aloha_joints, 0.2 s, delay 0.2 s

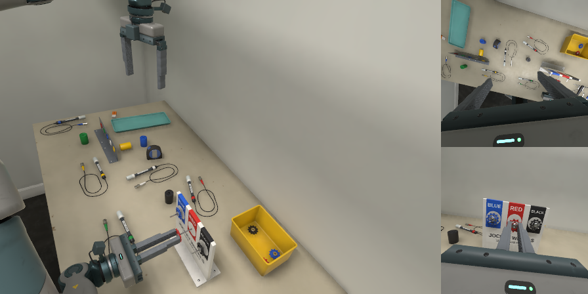R joints -10 41 -61 110 -81 -89 -69, 397 -329 147, 92 -40 0, -40 -92 0, 17. L joints 98 11 -84 88 -83 97 -103, 602 -26 490, 0 0 -100, 0 -100 0, 128. Torso joints 925. Base. Camera 56 -619 830, 71 37 -60, 54 -83 12
[1.709, 0.200, -1.474, 1.531, -1.441, 1.700, -1.796, 1.00, -0.176, 0.710, -1.072, 1.912, -1.417, -1.547, -1.201, 0.13, 0.925, 0.000, 0.000, 0.000]

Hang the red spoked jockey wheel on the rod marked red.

[1.709, 0.200, -1.474, 1.531, -1.441, 1.700, -1.795, 1.00, -0.163, 0.715, -1.063, 1.906, -1.400, -1.532, -1.198, 0.10, 0.925, 0.000, 0.000, 0.000]
